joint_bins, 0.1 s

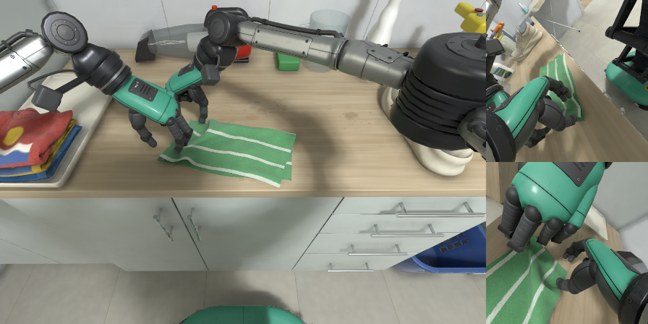R joints 93 6 -94 58 112 -54 -39, 551 129 914, -2 1 -100, 11 99 1, 45, tips 15 17 124, 24 77 125, 6 77 125, -10 40 66, -21 39 59. L joints 66 56 -57 105 102 -79 -53, 447 159 938, 2 6 -100, 10 99 6, 36, tips 15 -21 124, 24 -72 125, 7 -72 125, -10 -40 66, -22 -39 60. Torso joints 248. Base. Head 0 46. Camera 131 0 1292, 60 0 -80, 0 -100 0

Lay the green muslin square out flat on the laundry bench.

130 130 128 131 127 128 131 120 128 128 128 128 128 128 128 128 128 128 128 128 128 128 128 128 128 128 128 128 128 128 97 128 128 128 128 128 128 128 128 128 128 128 128 128 128 128 128 128 128 128 128 128
